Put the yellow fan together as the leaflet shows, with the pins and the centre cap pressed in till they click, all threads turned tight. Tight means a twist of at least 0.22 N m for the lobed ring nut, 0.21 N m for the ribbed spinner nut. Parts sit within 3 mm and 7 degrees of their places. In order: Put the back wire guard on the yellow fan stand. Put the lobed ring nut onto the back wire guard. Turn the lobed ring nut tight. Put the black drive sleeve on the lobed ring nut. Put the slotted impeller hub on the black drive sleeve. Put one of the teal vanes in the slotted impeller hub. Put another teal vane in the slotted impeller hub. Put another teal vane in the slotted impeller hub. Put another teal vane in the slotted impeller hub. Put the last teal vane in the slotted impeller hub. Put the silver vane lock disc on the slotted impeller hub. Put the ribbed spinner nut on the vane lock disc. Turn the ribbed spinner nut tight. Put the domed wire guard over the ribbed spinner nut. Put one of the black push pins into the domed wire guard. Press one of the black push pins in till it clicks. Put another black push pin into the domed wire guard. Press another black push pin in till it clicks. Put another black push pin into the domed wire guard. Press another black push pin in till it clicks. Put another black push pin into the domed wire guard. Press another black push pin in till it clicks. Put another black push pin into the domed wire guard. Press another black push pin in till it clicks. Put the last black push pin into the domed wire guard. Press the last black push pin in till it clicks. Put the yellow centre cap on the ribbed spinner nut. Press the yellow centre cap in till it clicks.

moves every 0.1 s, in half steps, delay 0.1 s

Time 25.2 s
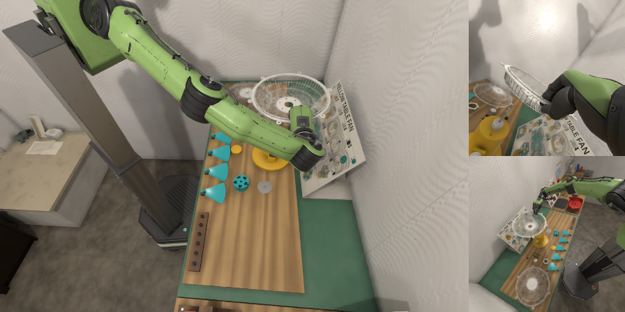C552 R540645395509578562508437577000t515542623i524553624m506553625r490543556e476592364

B462499513
B452499516
B449499516
B454499514
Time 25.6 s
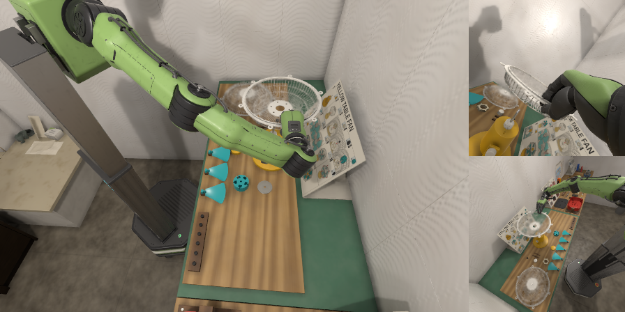C552 R533645391506578562505437578000t515542623i524553624m506553625r490543556e470592357

B465500512
B482500506
hold
hold
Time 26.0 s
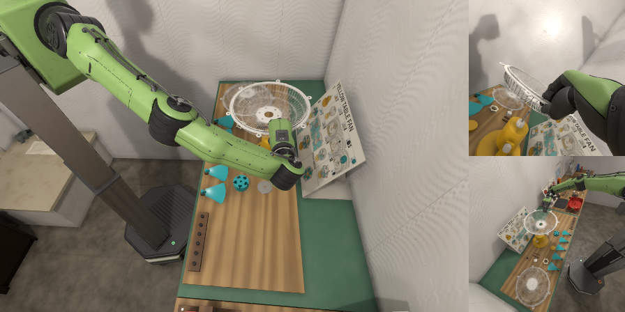C552 R523645383505578563503437578000t515542623i524553624m506553625r490543556e462592348

hold
hold
hold
Rm497474481
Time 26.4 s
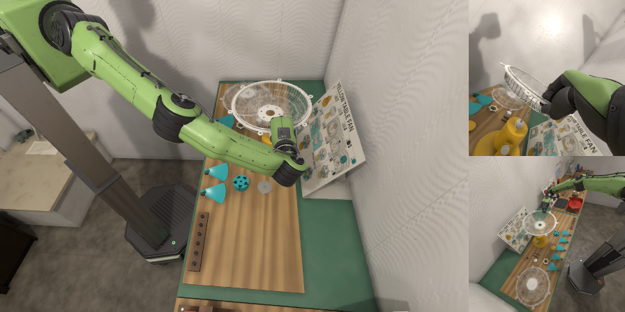C552 R524645385504578563503437578000t515542623i524553624m506553625r490543556e463592349

hold
hold
R501514506502506501500
R502530508503512502500
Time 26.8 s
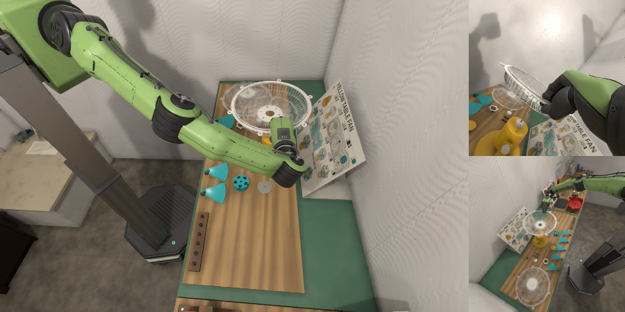C552 R524645385504578563503437578000t515542623i524553624m507553625r490543556e463592349

R499548509505516503500
R495560511503518502500
R490564508503518499500
R487558506503516499500
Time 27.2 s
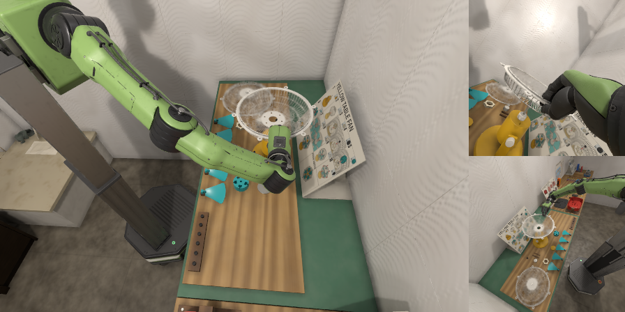C552 R524657387510577563513436576000t515542623i524553624m507553625r490543556e460598348

R482556503503514499500
R482556503502512501500
R486546503500510500500
R491534504500508500500
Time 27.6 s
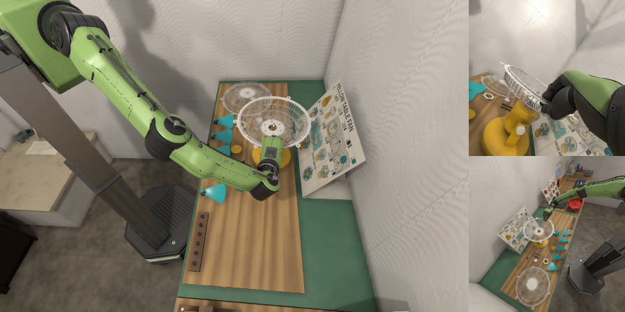C552 R521669387516577562521436574000t515542623i524553624m507553625r490543556e454606348

R494518501501506498500
hold
hold
hold
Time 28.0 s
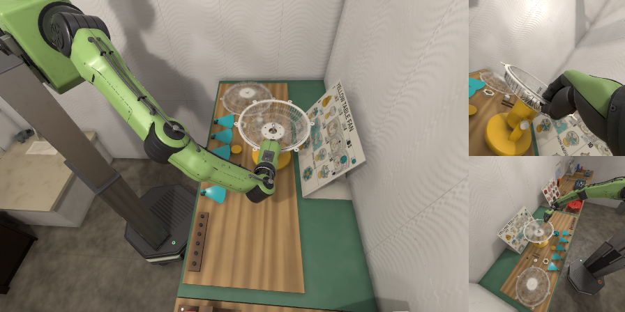C552 R520672387519577561523436573000t515542623i524553624m507553625r490543556e452609348

R497504498503502499500
R497508498503504499500
R496510500501504498500
R494510501
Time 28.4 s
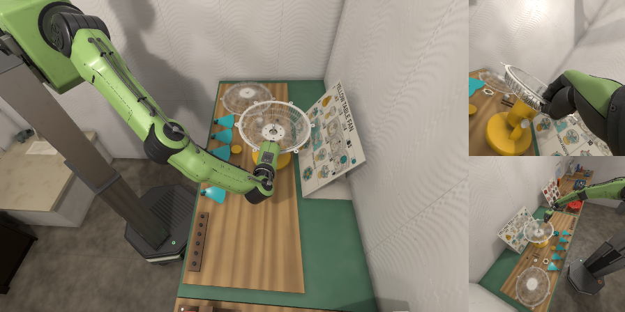C552 R520674387520576562524435572000t515542623i524553624m507553625r490543556e452610348

R494512501499504497500
R494510501
R496508502498502499500
R496508502t507538476m497474480
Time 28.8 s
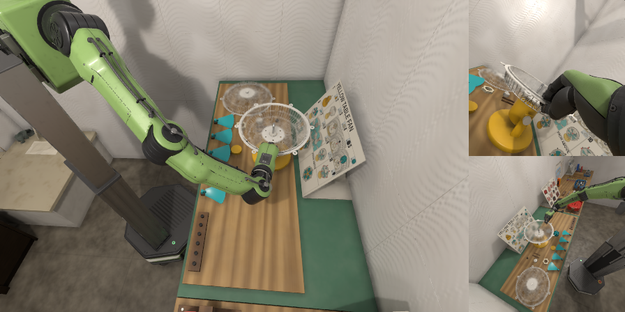C552 R519676387522577560525436573000t515542623i524553624m507553625r490543556e451611348

R497506501
R497506501501502498500
hold
R499500502
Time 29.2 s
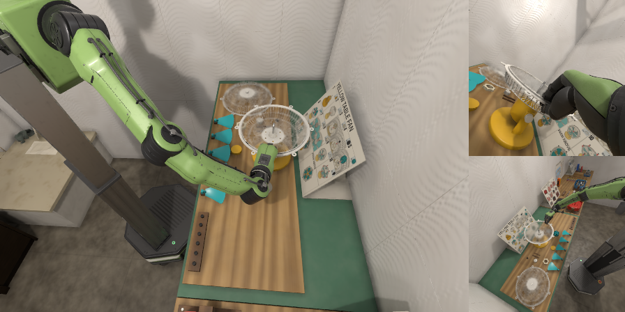C552 R519678387523577559525437573000t515542623i524553624m506553625r490543556e450612348

hold
hold
R500498500500500500500t505530484i496484492m498479486
Rt502511496i498494498m499492496
R500498500500500500500t500499500i501501500m500501500
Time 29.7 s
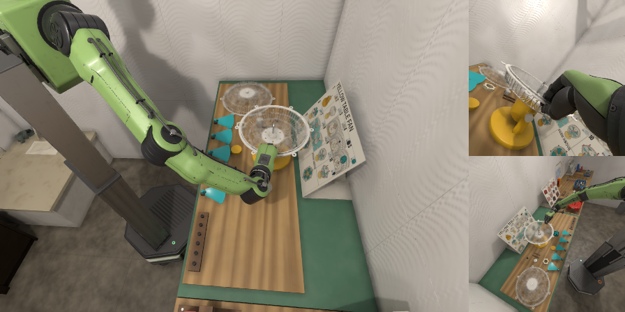C552 R519678388523578558525437574000t515542623i521553624m506553625r490543556e450612348

Rt501498500i504502500m500502500
Rt501497500i501503500m500503500
Rt500497500i501503500m500503500
Rt500486500i501513500m500513499r500498504
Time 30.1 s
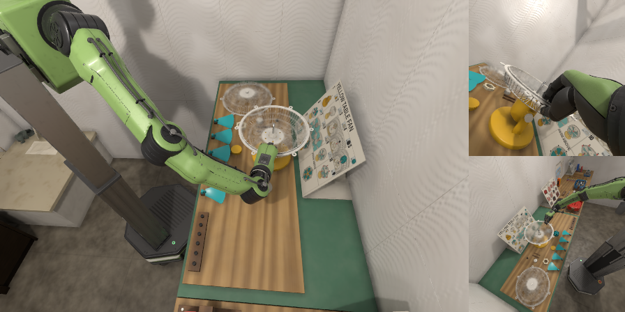C552 R519678387523578558525437574002t515539623i524556624m506556625r490543556e450611348

Rt500476500i501521500m500521499r500499505
Rt500481501i500517501m500518500r500499505
Rm500510501r500499506
hold
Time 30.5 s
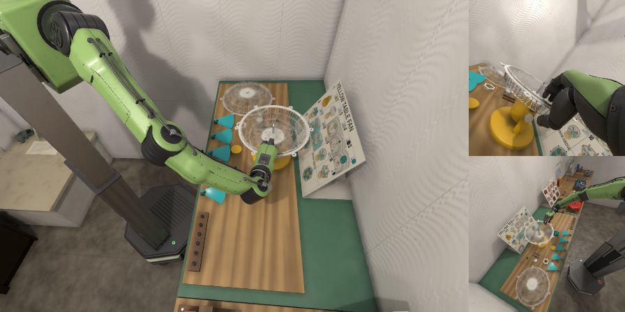C552 R519678388523578559525437573043t515518624i524576625m506576625r490542561e450611348

Rr500499504
hold
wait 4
R498494496500496500500
R495486490500494500500
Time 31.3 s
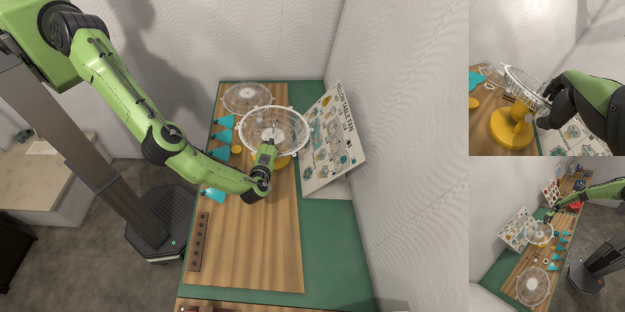C552 R519678387523578559525437573046t515516625i524576626m506577625r490540566e450612348

R495482485500492500500
R494478484500490500500
R492470479500488500500
R491464473500486500500
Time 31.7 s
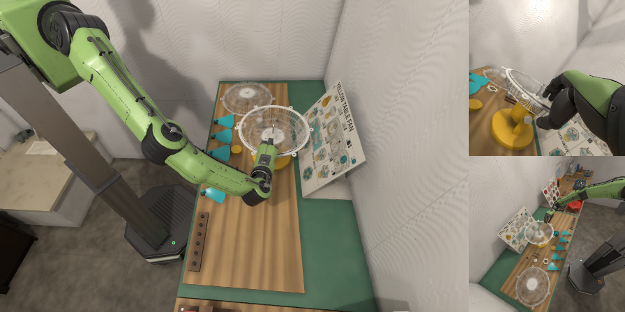C552 R518674385520578560521437575046t515516625i524576626m506577625r490540566e451609347

R490466475500486500500
R492474483500490500500
R495488492
R498496499
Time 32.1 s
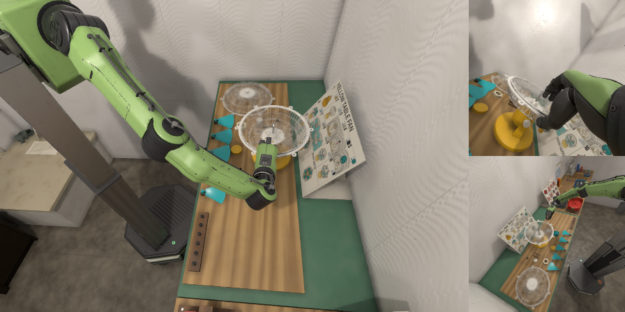C552 R516668380514578561514437576046t515516625i524576626m506577625r490540566e453605346

hold
hold
R500492512498494499500t500492500i499508500m500508500
R499482528497488498500t500486500i499515500m500514500
R501472550493480496500
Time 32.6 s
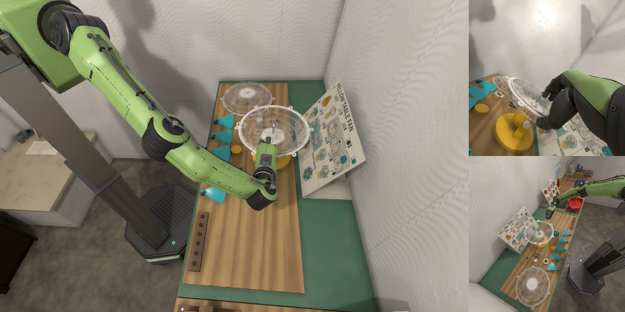C552 R516667380514578561514437577046t515516625i524577626m506577625r490540566e454604346

R500470574493476493500
R496478592494480491500
R492490602496486491500
R488498604500492488500
